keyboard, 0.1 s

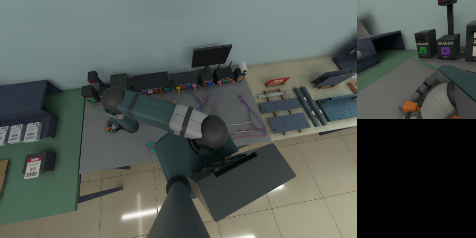R -477 888 280, -71 62 -34, -43 0 90, 16, tips 15 25 125, 15 68 126, 7 44 74. Base. Head -24 69. Camera 903, 0 93 36, 100 0 0

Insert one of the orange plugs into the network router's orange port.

> x1
